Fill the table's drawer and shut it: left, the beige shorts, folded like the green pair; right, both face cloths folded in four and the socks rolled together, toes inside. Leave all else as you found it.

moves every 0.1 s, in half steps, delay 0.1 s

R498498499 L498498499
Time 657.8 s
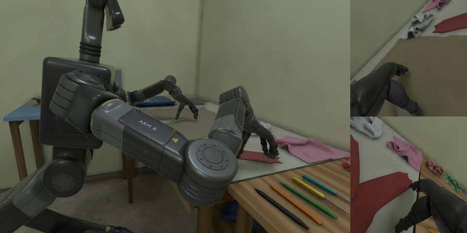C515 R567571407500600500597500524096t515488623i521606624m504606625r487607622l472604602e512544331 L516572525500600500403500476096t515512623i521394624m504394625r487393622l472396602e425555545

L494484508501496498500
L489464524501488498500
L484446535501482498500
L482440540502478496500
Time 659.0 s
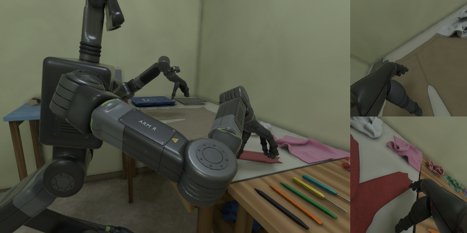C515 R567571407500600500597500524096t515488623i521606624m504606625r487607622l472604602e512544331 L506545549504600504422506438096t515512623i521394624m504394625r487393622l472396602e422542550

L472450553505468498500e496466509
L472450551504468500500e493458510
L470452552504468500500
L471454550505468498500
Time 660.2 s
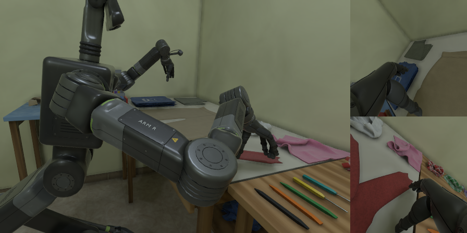C515 R567571407500600500597500524096t515488623i521606624m504606625r487607622l472604602e512544331 L489520582502599513479513403096t515512623i521394624m504394625r487393622l472396602e422526553

L471478540505474498500e486472502
L472482538504474500500e490470502
L475484535503476499500e493472501
L477488531503478499500e491480500
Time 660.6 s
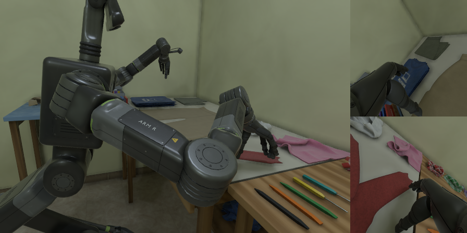C515 R567571407500600500597500524096t515488623i521606624m504606625r487607622l472604602e512544331 L483517591499599516498516401096t515512623i521394624m504394625r487393622l472396602e419519554

L481490522503484499500
L489494510
hold
hold
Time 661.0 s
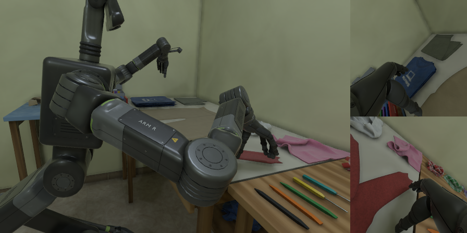C515 R567571407500600500597500524096t515488623i521606624m504606625r487607622l472604602e512544331 L480516595498599517507517402096t515512623i521394624m504394625r487393622l472396602e418517554

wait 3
L498494495
hold
Le496494500
hold
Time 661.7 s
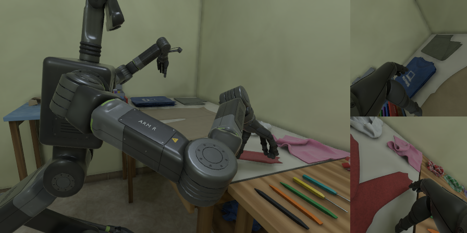C515 R567571407500600500597500524096t515488623i521606624m504606625r487607622l472604602e512544331 L480515595498598517507517402096t515512623i521394624m504394625r487393622l472396602e418517554

hold
L499496497
R498488499e501482498 L497486497501500498500e500492500
R498470499501500498500e498454495 L495470496e499478497
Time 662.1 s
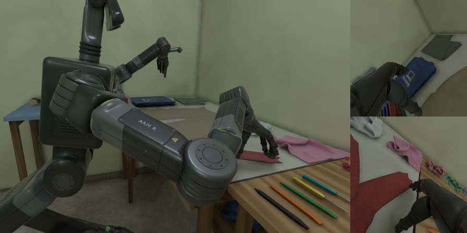C515 R567571407500600500597500524096t515488623i521606624m504606625r487607622l472604602e512544331 L480515595498598517507517402096t515512623i521394624m504394625r487393622l472396602e418516554

R497450497e494430493 L493452497e500464496
R495442496e492424494 L495442498e507460494
R499442497e492426499 L497444497e511462494
R501450498e491434500 L502450496500500500500e510462493
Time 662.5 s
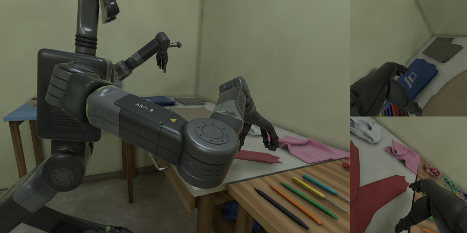C515 R567562407501600500597499524096t515488623i521606624m504606625r487607622l472604602e512532329 L479507595500598518507518402096t515512623i521394624m504394625r487393622l472396602e418509553

R501458498e490440502 L501456498e504462495
R499458497e491442500 L501456498e505462494
R499458497e491442500 L499456497e505462494
R498460499e492444503 L500458496e505464494
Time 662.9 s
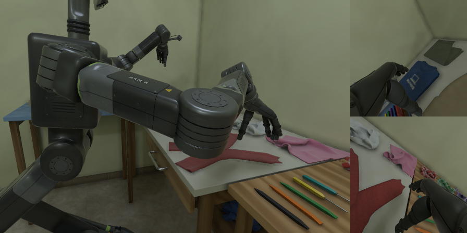C515 R567552407500600500597500524096t515488623i521606624m504606625r487607622l472604602e510519329 L480497595499598517507517402096t515512623i521394624m504394625r487393622l472396602e420501552

R499466497e492444503 L501462498e502464495
R499476497e493452501 L503474499e500468496
R499490497e497474501 L501490498499500502500
R498500499499500502500
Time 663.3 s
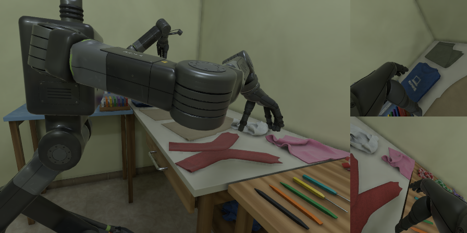C515 R567545407501600500597499524096t515488623i521606624m504606625r487607622l472604602e508507330 L480490595499598517507517402096t515512623i521394624m504394625r487393622l472396602e420494551

hold
hold
hold
B500500501
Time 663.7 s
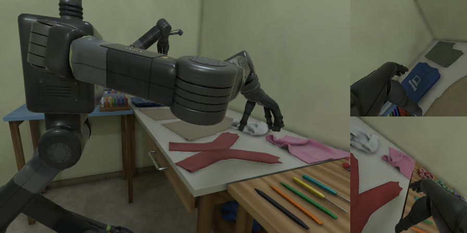C515 R567546407500600499597501524096t515488623i521606624m504606625r487607622l472604602e508506330 L481491595498599517507517402096t515512623i521394624m504394625r487393622l472396602e420494551

B503499508
B507497520
B513494535
B518492547
